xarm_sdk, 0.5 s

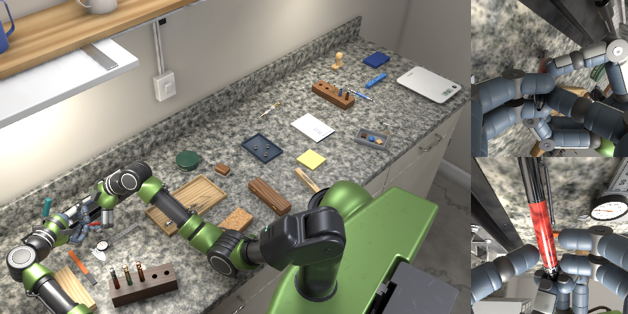R 778 -54 50, 12 62 -77, -99 9 -8, 15, tips 0 -17 129, 12 15 131, -12 15 130. L 779 -45 73, 6 -77 -63, 32 -59 74, 0, tips 0 6 129, 12 -5 130, -12 -5 130. Base. Camera -104 412 1206, 42 -58 -70, -81 -58 -1
right.set_servo_cartesian([777.8, -54.5, 50.2, -173.8, 39.0, -91.3])
right.set_gripper_position(100)
right.move_thumb(0.0, -16.6, 129.0)
right.move_index(11.5, 15.3, 131.0)
right.move_middle(-11.5, 15.4, 130.1)
left.set_servo_cartesian([779.1, -45.2, 73.3, 130.5, 12.3, 15.0])
left.set_gripper_position(0)
left.move_thumb(0.0, 5.8, 128.6)
left.move_index(11.5, -4.9, 130.0)
left.move_middle(-11.5, -4.9, 130.1)
base.move(0.0, 0.0, 0.0)

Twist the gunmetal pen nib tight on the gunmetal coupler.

right.set_servo_cartesian([778.8, -52.3, 47.1, -173.9, 39.0, -91.3])
right.set_gripper_position(112)
right.move_thumb(0.0, -17.1, 129.9)
right.move_index(11.5, 16.7, 131.0)
right.move_middle(-11.5, 16.0, 130.1)
left.set_servo_cartesian([779.1, -45.1, 73.6, 130.5, 12.3, 15.0])
left.move_thumb(0.0, 4.7, 128.1)
left.move_index(11.5, -4.1, 130.0)
left.move_middle(-11.5, -3.9, 129.6)
